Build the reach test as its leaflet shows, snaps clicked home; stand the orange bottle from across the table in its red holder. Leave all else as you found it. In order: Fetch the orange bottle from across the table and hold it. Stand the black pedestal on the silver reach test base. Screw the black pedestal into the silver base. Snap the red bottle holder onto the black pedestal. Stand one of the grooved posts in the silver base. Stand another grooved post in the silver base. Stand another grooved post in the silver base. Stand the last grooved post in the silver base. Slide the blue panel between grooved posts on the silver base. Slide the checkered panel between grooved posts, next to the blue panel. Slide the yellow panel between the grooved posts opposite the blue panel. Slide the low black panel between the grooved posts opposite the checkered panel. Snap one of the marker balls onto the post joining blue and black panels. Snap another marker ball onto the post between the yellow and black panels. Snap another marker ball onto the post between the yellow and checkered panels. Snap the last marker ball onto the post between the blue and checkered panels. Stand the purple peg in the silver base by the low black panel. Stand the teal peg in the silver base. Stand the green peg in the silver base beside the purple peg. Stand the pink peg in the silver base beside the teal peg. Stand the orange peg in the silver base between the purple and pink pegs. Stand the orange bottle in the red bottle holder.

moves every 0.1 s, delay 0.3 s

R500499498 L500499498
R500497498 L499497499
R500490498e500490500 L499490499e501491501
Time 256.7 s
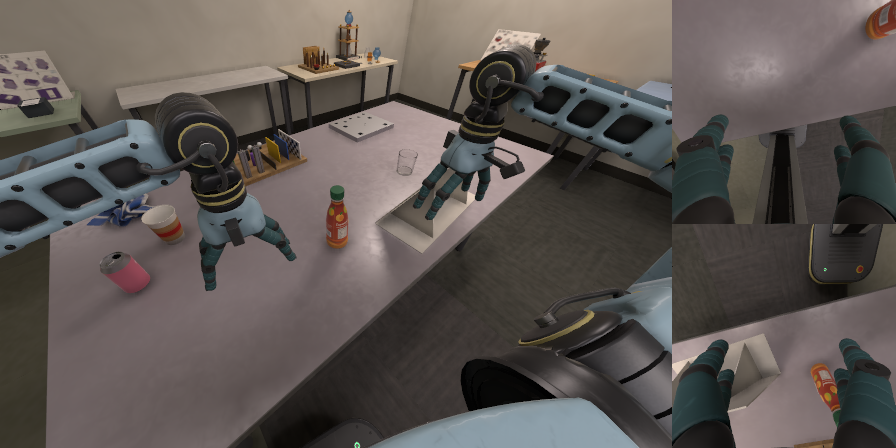C545 R557583344500600500410500456112t519434631i519566631m481566631r481434631e609542288 L462588308500600500590500544112t519566631i519434631m481434631r481566631e405544259

R500480498e500480500 L499481499e500482500
R499471498e499471500 L500471498e501473500
R499467498e498468500 L500467498e501470500
R500468498e499469500 L500468498e501471500
R500469498e499470500 L499469499e501472501
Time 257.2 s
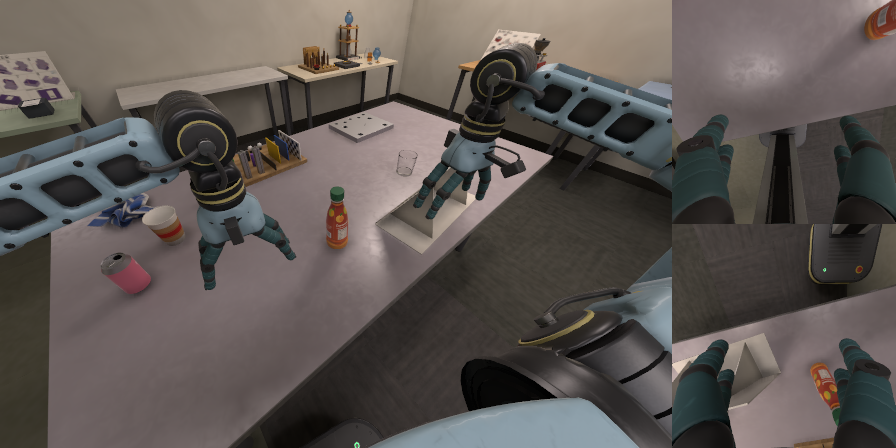C545 R557582343500600500410500456112t519434631i519566631m481566631r481434631e609541288 L462587308500600500590500544112t519566631i519434631m481434631r481566631e405543259

R500473499e500473501 L499474499e500474501
R500481499e501479501 L499481499e500478501
hold
hold
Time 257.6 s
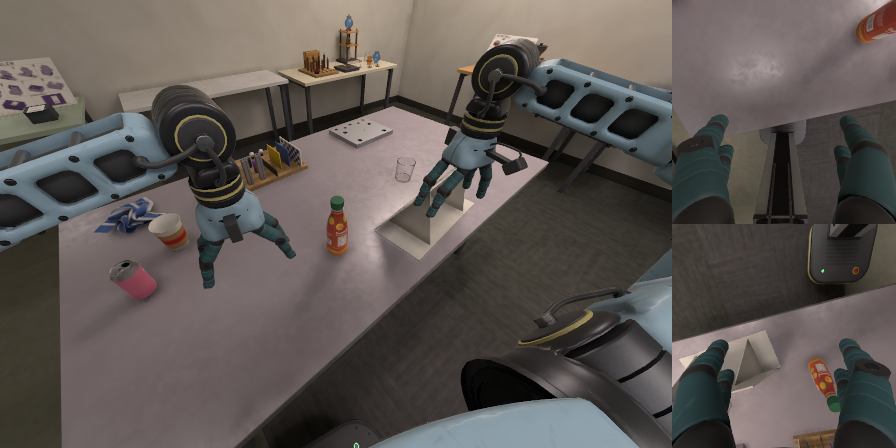C545 R557581343500600500410500456112t519434631i519566631m481566631r481434631e608540288 L462586308500600500590500544112t519566631i519434631m481434631r481566631e405542259

L500498498
hold
hold
B500500499
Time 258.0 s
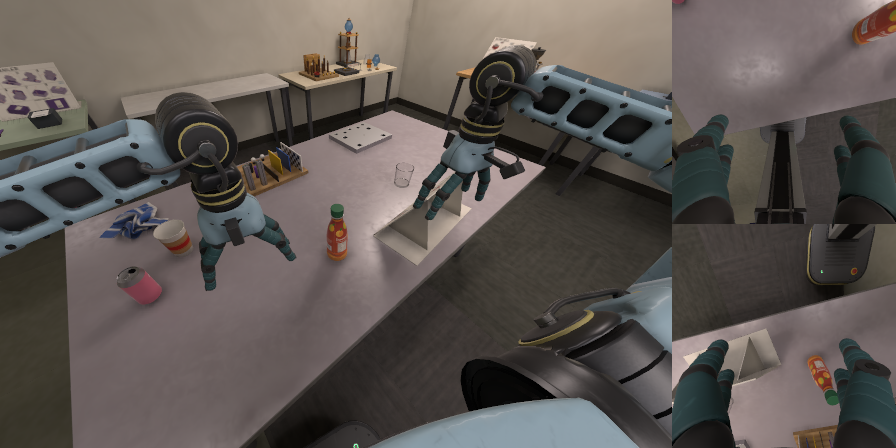C545 R557583344500600500410500456112t519434631i519566631m481566631r481434631e609542289 L462588308500600500590500544112t519566631i519434631m481434631r481566631e405544259

B502500492
B505501480
B508501466
B511501454
R500499499 B514501443
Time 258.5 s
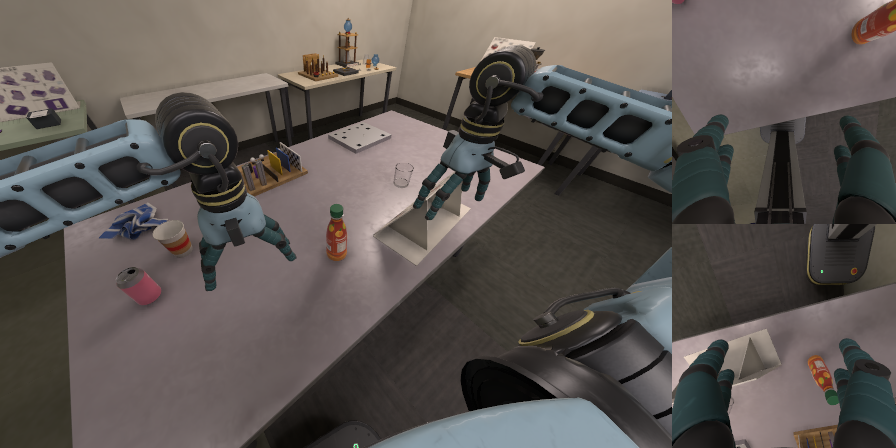C545 R557583344500600500410500456112t519434631i519566631m481566631r481434631e609542289 L463588308500600500590500544112t519566631i519434631m481434631r481566631e405544259

B516501434
B517501427
B518502423
B519502421
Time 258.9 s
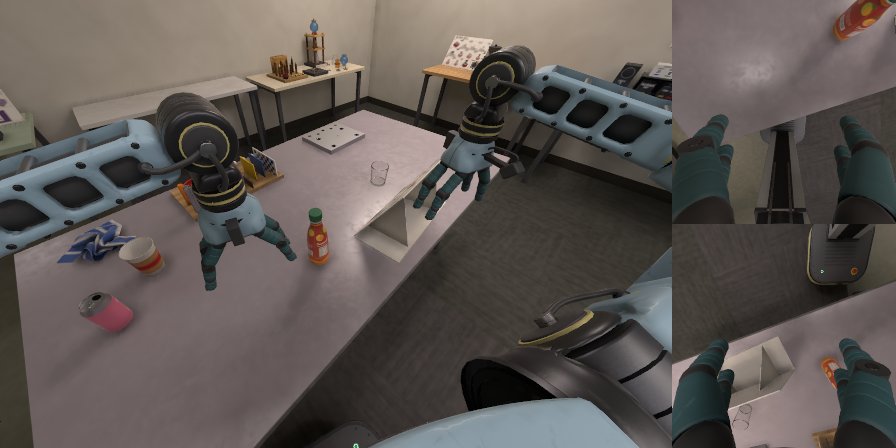C545 R557583344500600500410500456112t519434631i519566631m481566631r481434631e610542287 L463588308500600500590500544112t519566631i519434631m481434631r481566631e406544263

B519501422
B518501427
B516501433
B514501441
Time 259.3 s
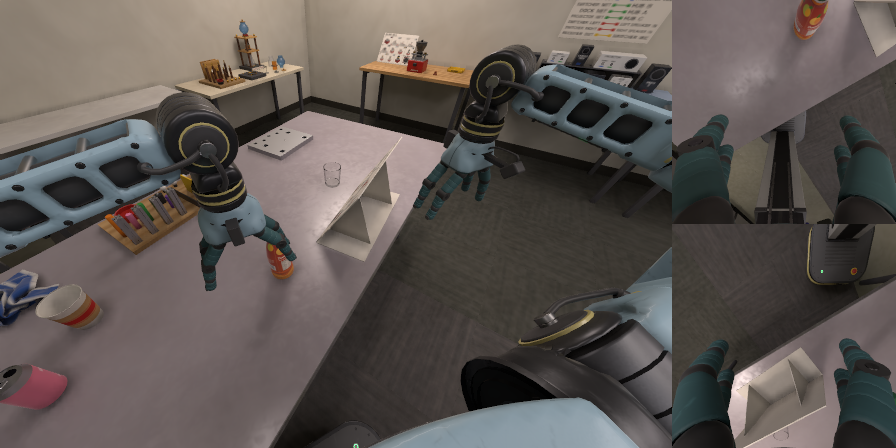C545 R557583344500600500410500456112t519434631i519566631m481566631r481434631e608542288 L463588308500600500590500544112t519566631i519434631m481434631r481566631e405544259

B511501452
B508501465
B505501478
hold
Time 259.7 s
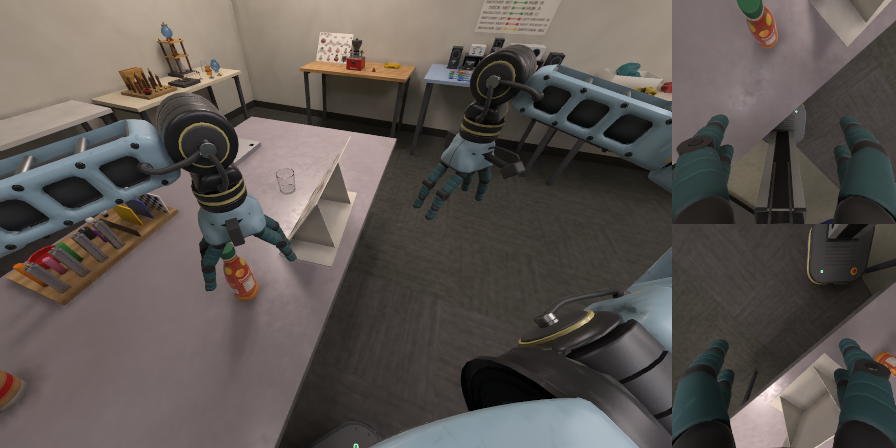C545 R557583343500600499410499456112t519434631i519566631m481566631r481434631e609542288 L463588308500600500590500544112t519566631i519434631m481434631r481566631e405544259

hold
hold
hold
hold
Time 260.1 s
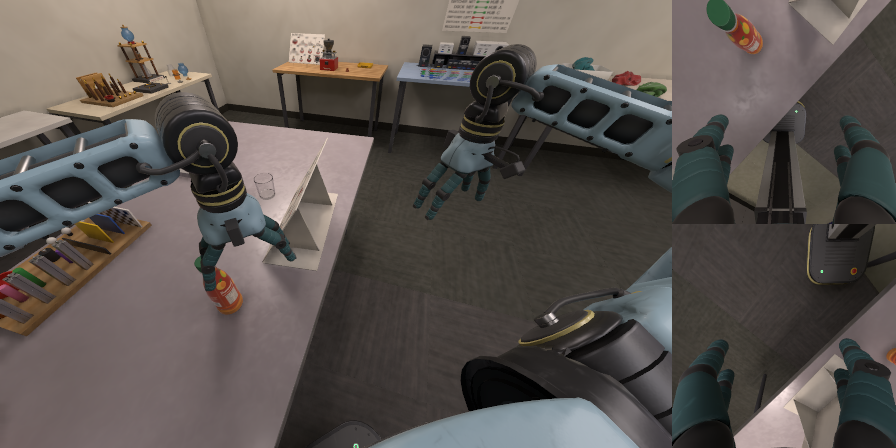C545 R557583343500600500410500456112t519434631i519566631m481566631r481434631e608542288 L462588308500600500590500544112t519566631i519434631m481434631r481566631e405544259

L496493501500498500500t500493500i500507500m500507500r500493500
L490488504500495500500t500488500i500512500m500512500r500488500
L482488508501490500500t500489500i500512500m500512500r500488500
L474492513501486500500t500489500i500511500m500511500r500489500
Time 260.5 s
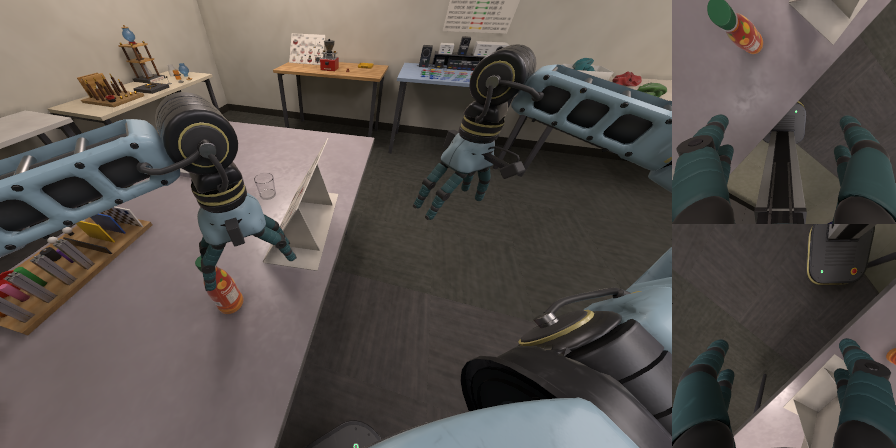C545 R557583344500600500410500456112t519434631i519566631m481566631r481434631e609542288 L463588308500600500590500544112t519566631i519434631m481434631r481566631e405544259

L466500518500482500500t500489500i500511500m500511500r500489500
L460506522500479500500t500489500i500511500m500511500r500489500
L456512524500476500500t500489500i500511500m500511500r500489500
L454516524501475500500t500489500i500511500m500511500r500489500
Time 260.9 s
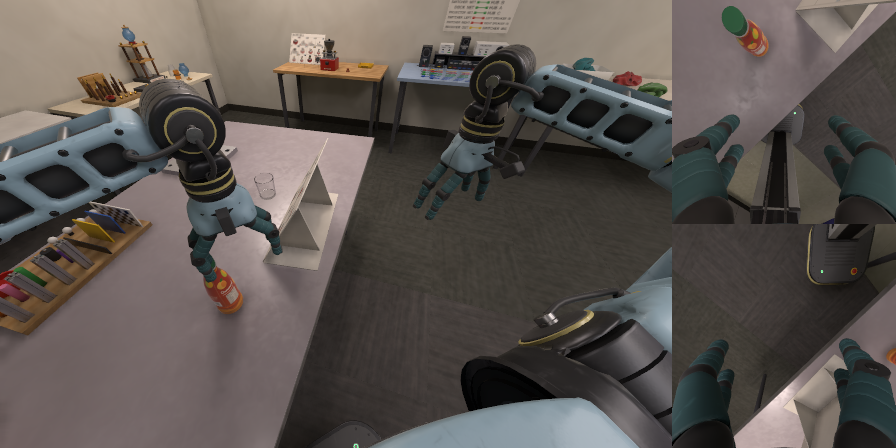C545 R557583344500600500410500456112t519434631i519566631m481566631r481434631e608542288 L458585311500600500586500551089t519552631i519447631m481447631r481553631e404543258

L453519524501475501500t500489500i500511500m500511500r500489500
L453521524501475501500t500490500i500511500m500511500r500489500
L453523525501475501500t500495500i500505500m500505500r500495500
L454526525501475500500t500497500i500505500m500505500r500495500
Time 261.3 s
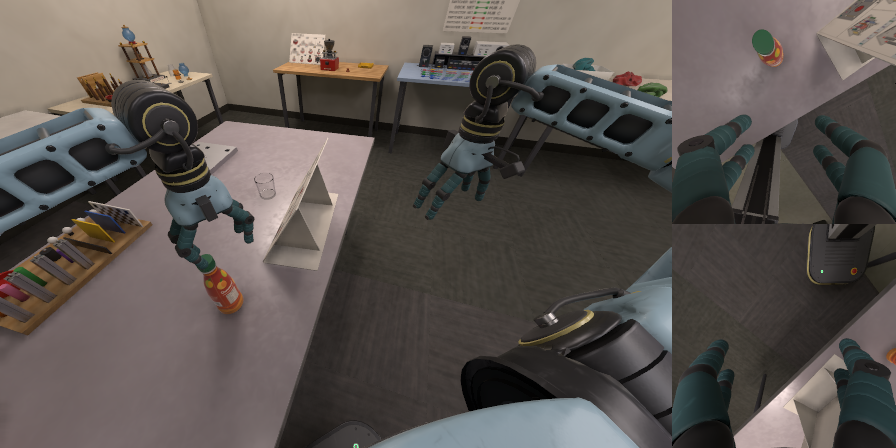C545 R557583344500600500410500456112t519434631i519566631m481566631r481434631e609542288 L444588319501600500570500572059t519536631i519461632m481461632r481539631e401545256

L455530525501475500500t500496499i500506499m500506499r500494499
L458535523501477500500t500489497i500516496m500516496r500484496
L465538518501481501500t500500499i500501500m500501500r500498500
L475539513501487501500t500503501
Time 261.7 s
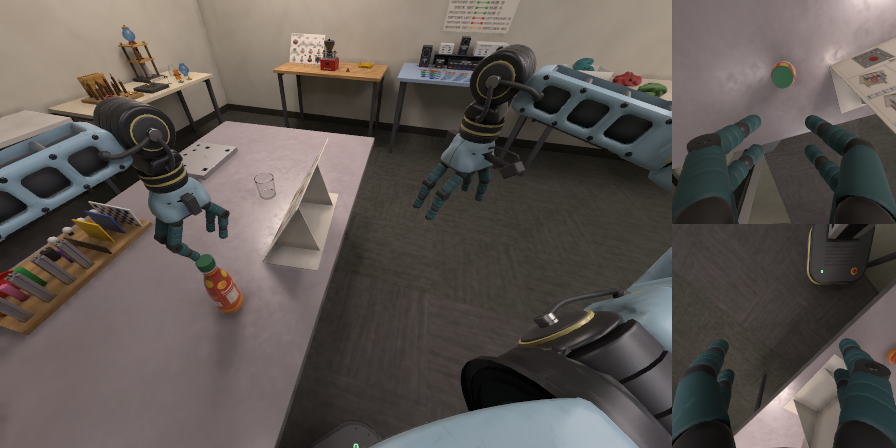C545 R557583344500600500410500456112t519434631i519566631m481566631r481434631e609542288 L432594326500600500551500586045t519529631i519469632m481469632r481531632e400548257

L485533507501492501500i500494501m500494501
L493525503
L497517500r500502500
L499510499
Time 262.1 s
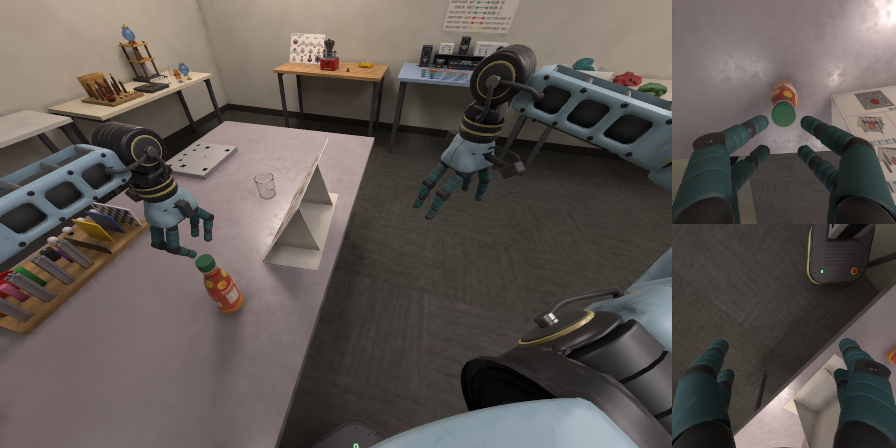C545 R557583344500600500410500456112t519434631i519566631m481566631r481434631e609542288 L420605333501600500531500595035t519526630i519475631m481475631r481525631e402553258

hold
hold
hold
hold
